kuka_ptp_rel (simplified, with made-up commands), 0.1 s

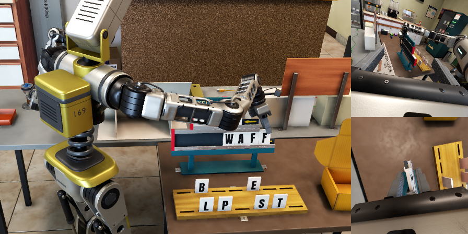R joints 74 44 -74 69 -128 90 61, 578 -404 981, 17 -40 -90, -64 -74 21, 29. L joints -2 32 53 137 -53 88 -21, 270 241 1222, 38 -92 -7, -92 -39 8, 110. Torso joints 475. Base. Camera -680 -1042 1804, 64 58 -50, 68 -73 4

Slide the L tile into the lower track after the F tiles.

R: PTP_REL {A1 1.16, A2 0.07, A3 0.29, A4 -0.06, A5 0.33, A6 1.11, A7 -0.71}
